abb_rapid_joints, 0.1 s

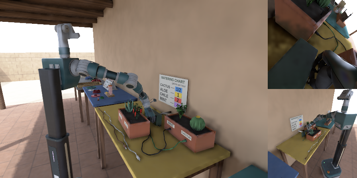R joints 57 62 -98 60 -111 72 -35, 412 -571 30, 10 4 -99, -68 -73 -10, 1, tips 17 34 106, 19 56 107, 7 45 63, -10 43 56, -22 41 51. Torso joints 891. Base. Camera -772 -872 626, 91 36 -23, 37 -93 -1
MoveAbsJ [56.7,61.9,-98.1,59.8,-110.8,71.5,-35.4], vmax, fine, tool0;
g_MoveTo 1.5;
Set_thumb [17.0,34.3,105.8];
Set_index [18.7,56.4,106.8];
Set_middle [6.6,45.2,62.5];
Set_ring [-10.0,42.7,56.0];
Set_little [-21.9,41.4,50.8];
Set_torso [891.1];
Set_base [0.0,0.0,0.0];

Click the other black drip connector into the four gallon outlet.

MoveAbsJ [56.2,61.3,-98.1,58.5,-110.6,70.9,-36.0], vmax, fine, tool0;
g_MoveTo 0.0;
Set_thumb [19.4,49.0,98.0];
Set_index [21.6,40.6,96.1];
Set_middle [6.6,44.4,63.1];
Set_ring [-10.5,42.2,56.5];
Set_little [-21.3,41.6,51.5];
Set_base [0.1,0.0,0.0];
